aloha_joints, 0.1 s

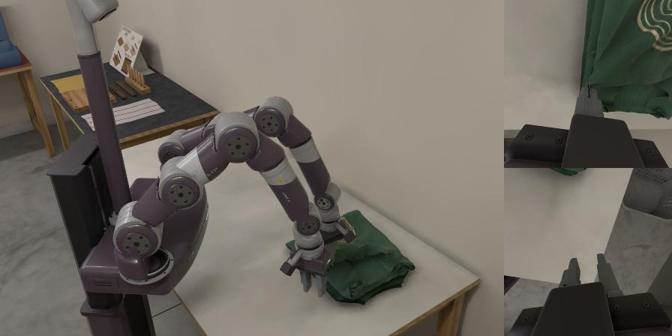R joints -13 45 -4 114 0 20 -52, 462 -99 215, 9 2 -100, 90 -43 7, 30. L joints -10 63 -8 100 -7 23 138, 501 119 136, 3 4 -100, 85 52 5, 2. Torso joints 834. Base. Camera 479 -1069 1137, -14 85 -50, 99 13 -6
[-0.181, 1.104, -0.146, 1.747, -0.115, 0.410, 2.410, 0.02, -0.220, 0.780, -0.075, 1.992, 0.002, 0.351, -0.910, 0.32, 0.834, 0.000, 0.000, 0.000]

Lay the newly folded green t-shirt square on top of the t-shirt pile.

[-0.189, 1.108, -0.163, 1.705, -0.115, 0.501, 2.432, 0.00, -0.219, 0.780, -0.074, 1.992, 0.003, 0.351, -0.911, 0.32, 0.834, 0.000, 0.000, 0.000]
